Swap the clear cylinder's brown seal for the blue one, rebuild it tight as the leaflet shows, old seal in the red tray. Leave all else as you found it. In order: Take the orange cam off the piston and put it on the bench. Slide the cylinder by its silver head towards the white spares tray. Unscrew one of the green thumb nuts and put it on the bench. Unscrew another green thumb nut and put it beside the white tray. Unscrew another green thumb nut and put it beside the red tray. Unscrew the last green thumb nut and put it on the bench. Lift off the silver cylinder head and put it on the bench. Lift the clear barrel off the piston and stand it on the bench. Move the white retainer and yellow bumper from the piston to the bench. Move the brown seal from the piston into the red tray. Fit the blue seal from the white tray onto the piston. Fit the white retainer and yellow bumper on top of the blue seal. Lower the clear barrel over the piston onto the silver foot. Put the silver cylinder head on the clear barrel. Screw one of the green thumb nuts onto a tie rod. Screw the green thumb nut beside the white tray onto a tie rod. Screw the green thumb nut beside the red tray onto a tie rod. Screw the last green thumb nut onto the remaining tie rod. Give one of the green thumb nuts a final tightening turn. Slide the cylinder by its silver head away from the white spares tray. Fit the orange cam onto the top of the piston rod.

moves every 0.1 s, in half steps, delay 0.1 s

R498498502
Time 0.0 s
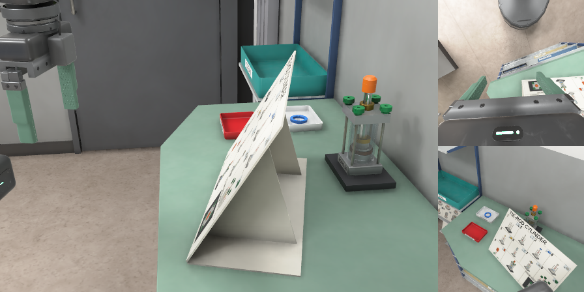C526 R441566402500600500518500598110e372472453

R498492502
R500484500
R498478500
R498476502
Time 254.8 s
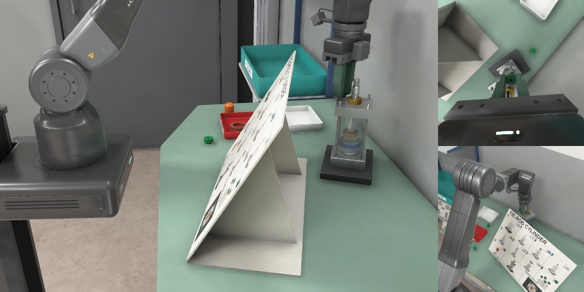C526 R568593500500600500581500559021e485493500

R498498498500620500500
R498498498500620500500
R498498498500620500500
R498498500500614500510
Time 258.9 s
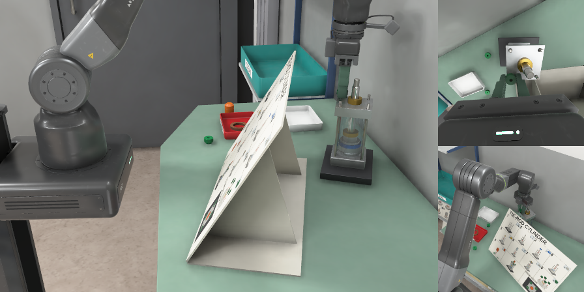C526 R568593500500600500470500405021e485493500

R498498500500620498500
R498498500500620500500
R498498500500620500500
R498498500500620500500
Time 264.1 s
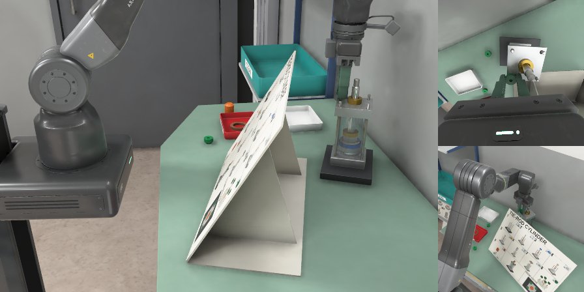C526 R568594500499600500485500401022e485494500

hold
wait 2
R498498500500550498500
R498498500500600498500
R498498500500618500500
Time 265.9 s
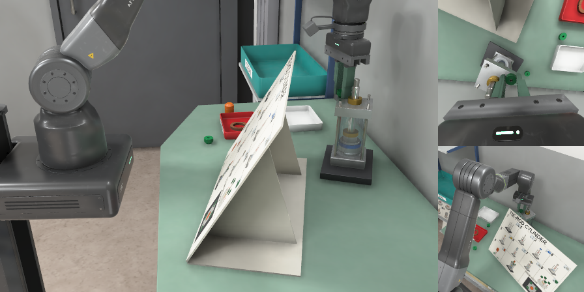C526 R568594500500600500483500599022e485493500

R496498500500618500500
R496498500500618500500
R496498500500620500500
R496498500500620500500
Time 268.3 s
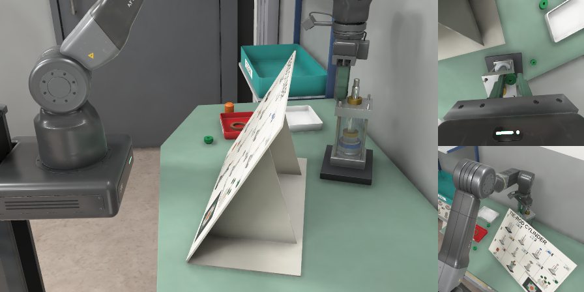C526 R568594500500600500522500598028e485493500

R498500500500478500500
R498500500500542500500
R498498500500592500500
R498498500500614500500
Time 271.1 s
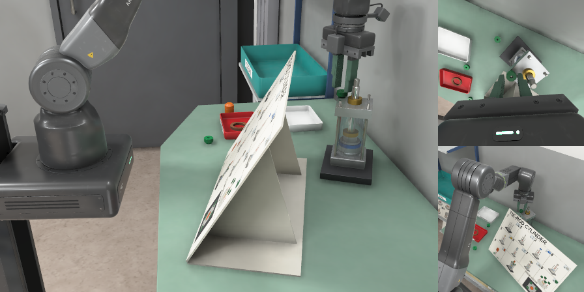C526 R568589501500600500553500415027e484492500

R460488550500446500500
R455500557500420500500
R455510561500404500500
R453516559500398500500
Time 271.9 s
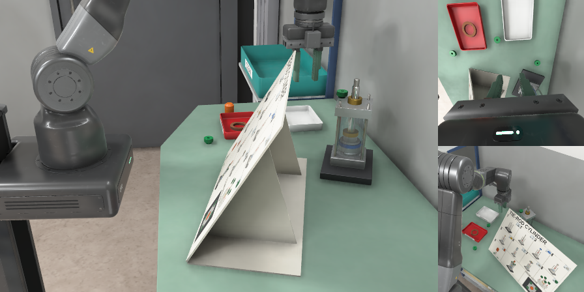C526 R550593525500600499597500523035e472486509

R460540550500396502500
R464546546502396502500
R469554541502396500500
R470560535500398500500
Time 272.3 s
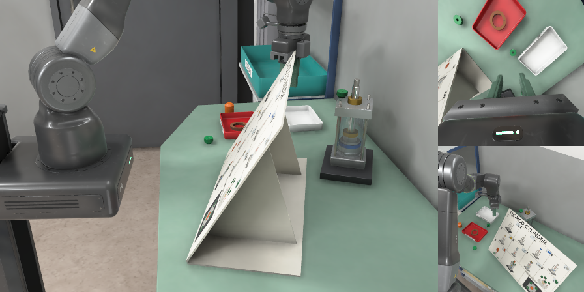C526 R542603536500600500553500585035e471487515

R475564525500408500500
R482568518500422500500
R489558509502450500500
R495542505502478500500
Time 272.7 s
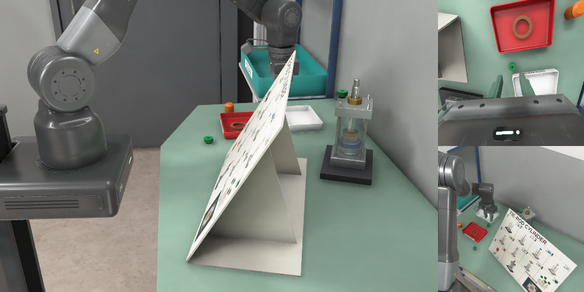C526 R538617541500600499492501600035e475492522

R498520500500494500500
hold
hold
hold
hold
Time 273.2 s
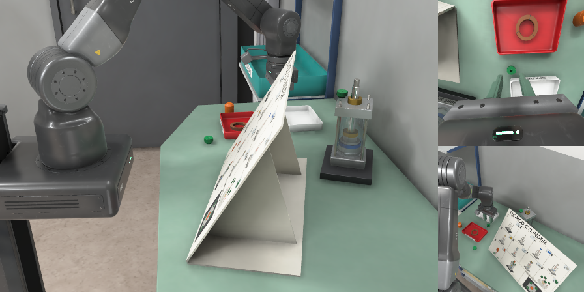C526 R538621542500600499486501599035e477495524

hold
hold
R498498498
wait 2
R498510498
R496524498
R496542498
R496550500502498498500
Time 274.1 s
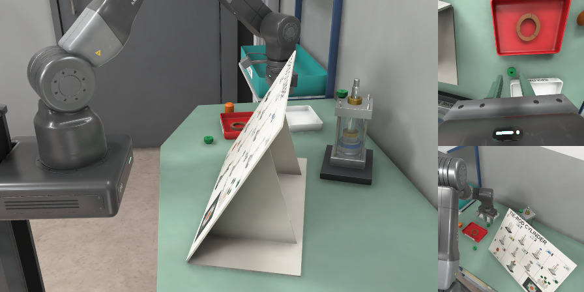C526 R538625542500600499487501599035e479496525

R496544500
R498528498
R498514498
hold
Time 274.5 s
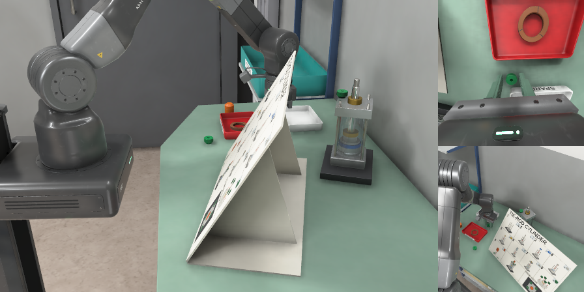C526 R537634542500600500486500599035e483501527

hold
R498498498500500500464
hold
hold
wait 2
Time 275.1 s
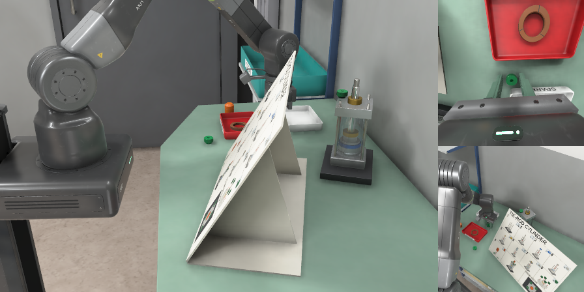C526 R537634542500600500486500599027e483501527

R498498500
hold
hold
R498498498
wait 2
R498486498
R498470498
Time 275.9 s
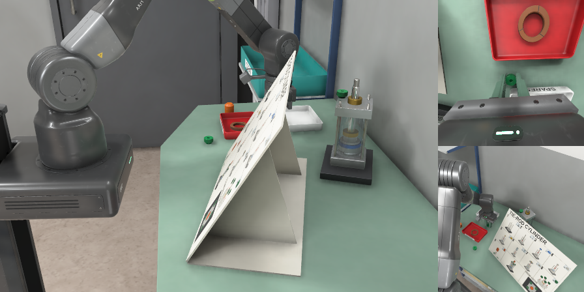C526 R537634542500600500486500599021e483501527

R501446494500492500500
R505424489500476500500
R513404477500446500500
R520394464500418500500
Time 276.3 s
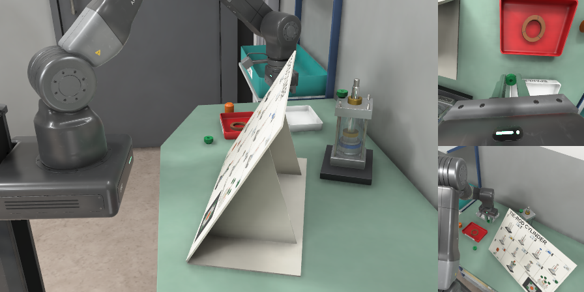C526 R538621540500600500472500596021e478495524

R532396451500402500500
R539404440500394500500
R544412431498390500500
R547418425498390500500
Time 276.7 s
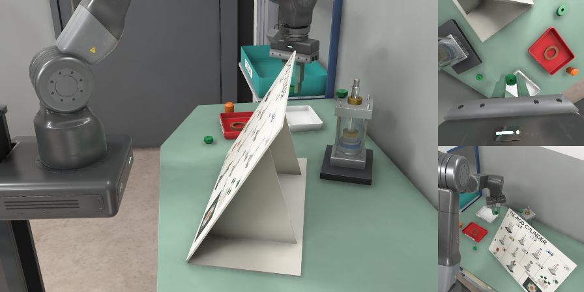C526 R546599529500600501415500552021e472487513

R552428419500390500500
R554436416500390500500
R557444410500390498500
R559450408500390498500
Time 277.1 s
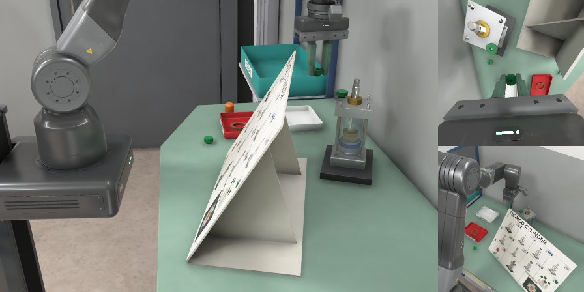C526 R558584512499600501404500472021e474486504

R562462404498390500500
R563478405498394500500
R559500410500414498500
R549518421500436498500
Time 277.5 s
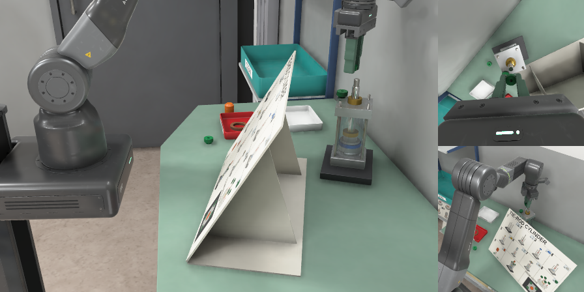C526 R572577491499600500452500412021e482491497

R530532449500462498500
R513536477
R503522494498496500500
hold
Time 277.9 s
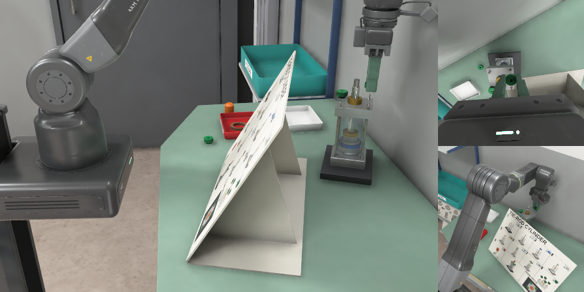C526 R578584482500600500473500404021e490496492

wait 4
R498500502
hold
hold
hold
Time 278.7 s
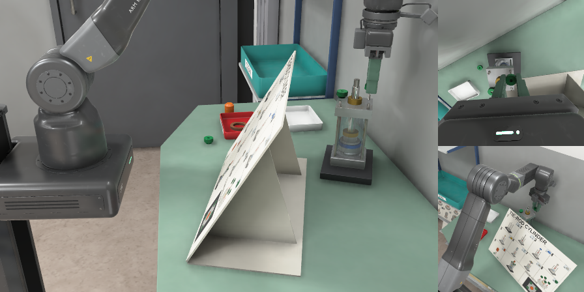C526 R578584482500600500474500403021e490497492

R496506502
R496514502502500498500
R498524502
R498528500
R498524500
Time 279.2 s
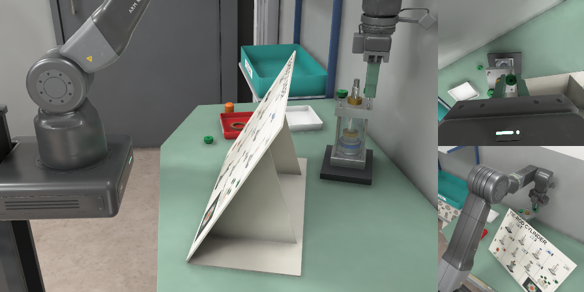C526 R577588482500600501474501403021e491497492

R498516500
R498512500
R498512500
R496508500
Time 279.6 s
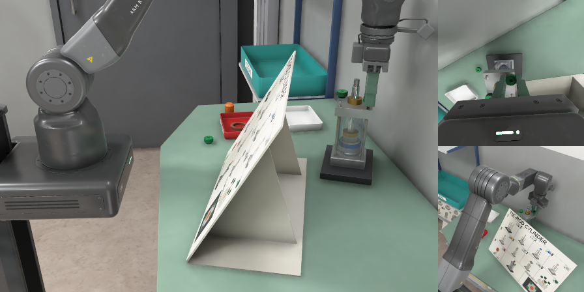C526 R578592482501600501474501403021e492499492

hold
hold
R496500502500550500500
R496500502500600500500
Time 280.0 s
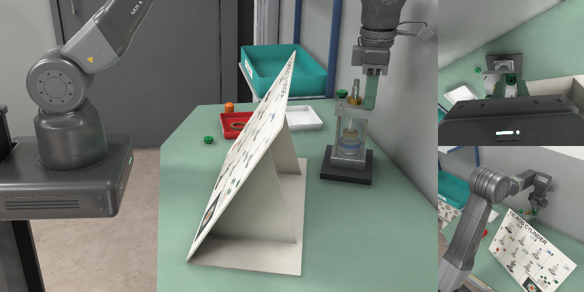C526 R578593482500600500474501403021e492499492

R496500502500620500500
R496500502500620500500
R496500502500620500500
R496500502500620500500
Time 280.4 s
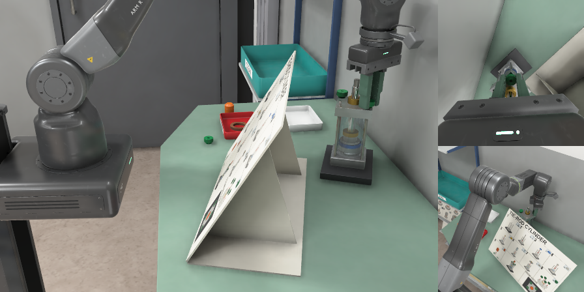C526 R578593482501600500412501452021e492499492

R496500502502622500500
R498500502502622500500
R498500502500620500500
R498500502500620500500
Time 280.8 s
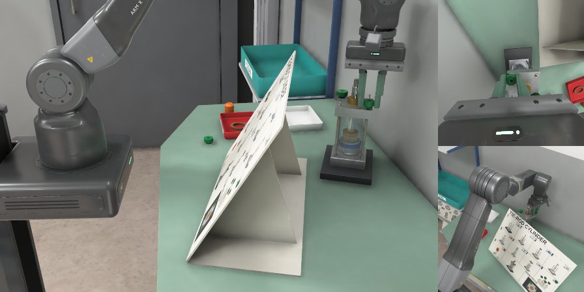C526 R577593482501600500408501539021e492499492

R498500502502620500500
R498500502500620500500
R498500502500618500500
R498500500502618500500
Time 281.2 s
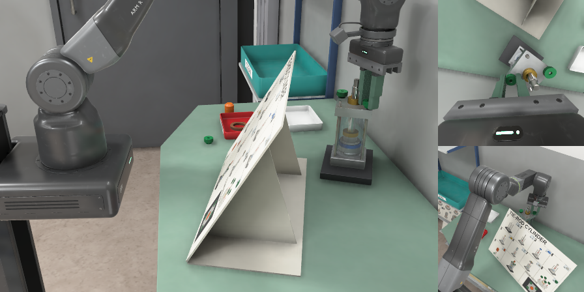C526 R577593482500600499474501596021e492499492

R498498500500620500500
R498498500500620500500
R498498500500620498500
R498498500500620500500
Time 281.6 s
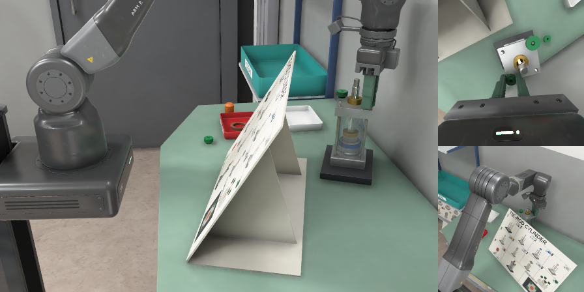C526 R577593482499600500558501581021e492499492

R498498500500620500500
R498498500500620500500
R498498500500618500500
R498498500500614500500
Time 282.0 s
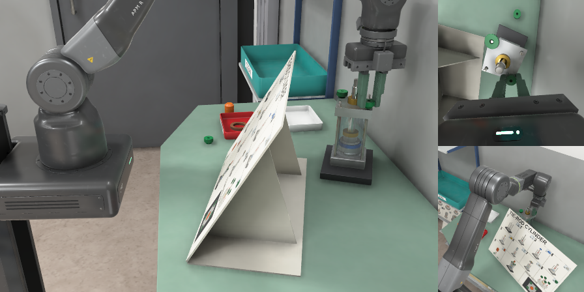C526 R578593482499600500600501504021e492499492

R496496500500596500500
R496496500500574500510
R496496500500546500507
R496496500500516500500
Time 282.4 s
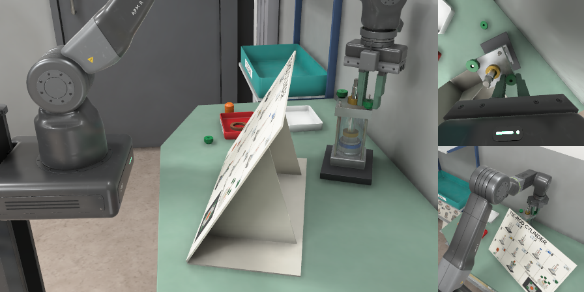C526 R578593482500600500578501438021e492499492

R496496500500460500500
R498498500500408500500
R498498500500384500500
R498500500500380500500
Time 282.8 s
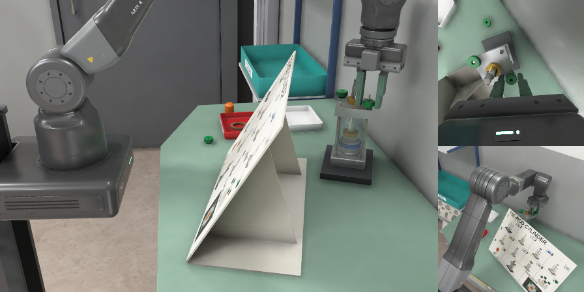C526 R577593482500600500591500459028e492499492

R498500500500380500500
R498498500500380500500
R498498500500380500500
R498498500500380500500
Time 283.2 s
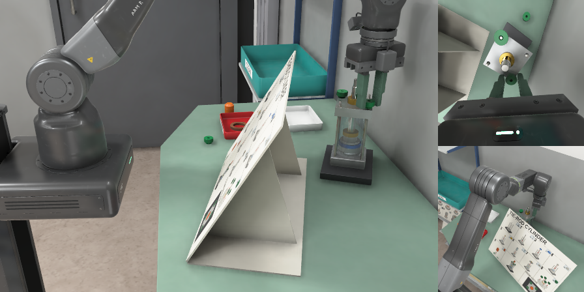C526 R577593482500600500589500546028e492499492

R498498500500380500500
R498498500500380500500
R498498500500382500500
R498498500500382500500
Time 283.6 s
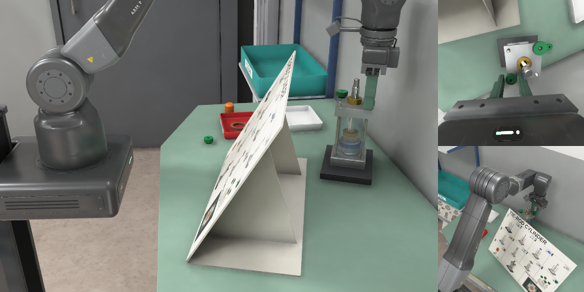C526 R577593482500600500519500598028e492499492

R498498500500380500500
R498500500500380500500
R498500500500380500500
R498498500500380500500
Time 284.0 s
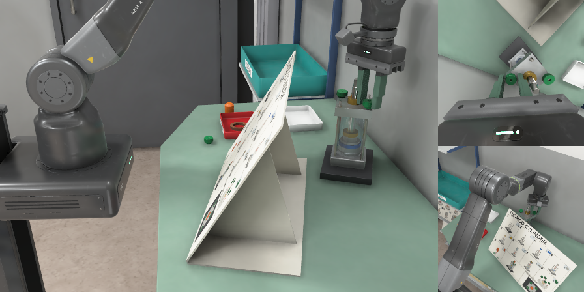C526 R578593482500600500436500576028e492499492

R498498500500382500500
R498498502500382498500
R498498502500380498500
R498498500500380500500
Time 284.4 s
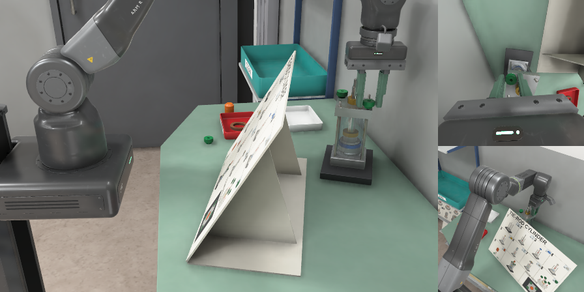C526 R578593482500600500400500498028e492499492

R498498500500380500500
R498500500500384500500
R496498500500404500500
R498498500500428500472
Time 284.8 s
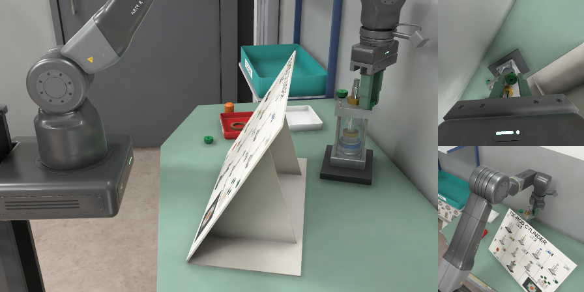C526 R578593482500600500439500421028e492499492

R498498500500456500500
R498500500500486500500
R498498500500540500500
R498498500500592498500
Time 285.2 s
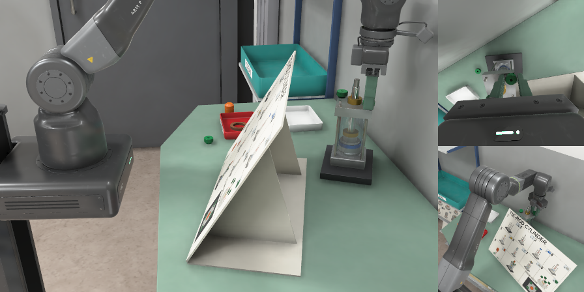C526 R577593482500600500470500405023e492499492

R498498500500616498500
R498498500500618500500
R498498500500618500500
R498498500500620500500
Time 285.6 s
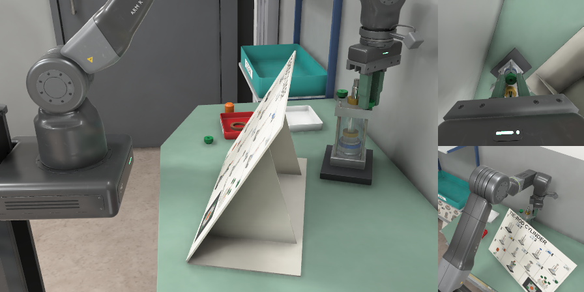C526 R578593482500600500412500452022e492499492

R498498500500620500500
R498498500500620500500
R498498500500620500500
R496498500500620500500
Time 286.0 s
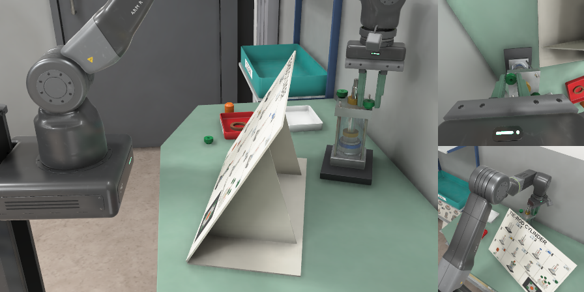C526 R578593482500600500408500539022e492499492

R496498500500620500500
R496498500500620500500
R496498500500618500500
R496498500500618500500
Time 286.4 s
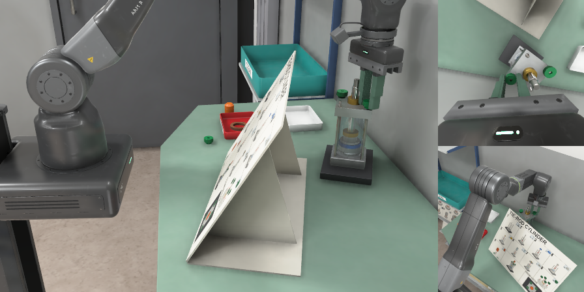C526 R578593482500600500473500596022e492499492

R496498500500620500500
R496498500500620500500
R496498500500620500500
R496498502500620500500
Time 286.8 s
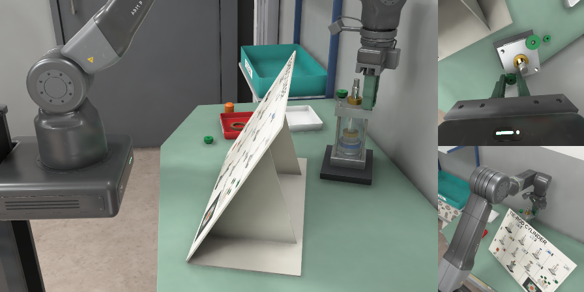C526 R578593482500600500558500581022e492499492

R496498502500620500500
R496498502500620500500
R496498502500618500500
R498498502500614500500
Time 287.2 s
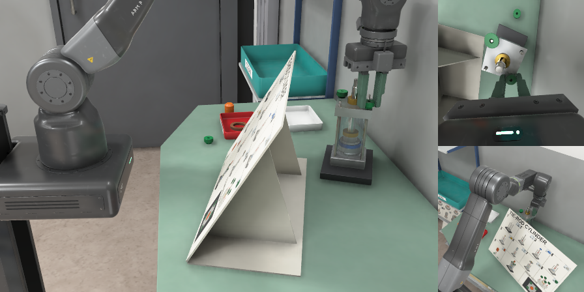C526 R578593482500600500600500504022e492499492

R498498502500596500500
R498498502500574500510
R498498502500546500505
R498498500500524500500
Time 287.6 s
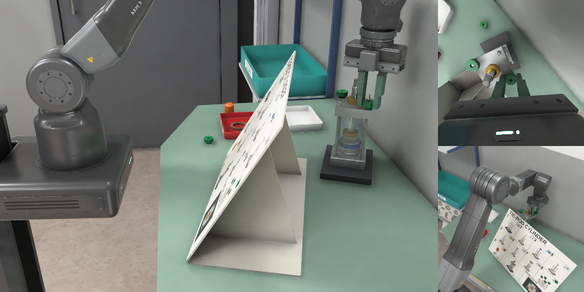C526 R577593482500600500578500438022e492499492

hold
hold
R498498500500500500500
hold
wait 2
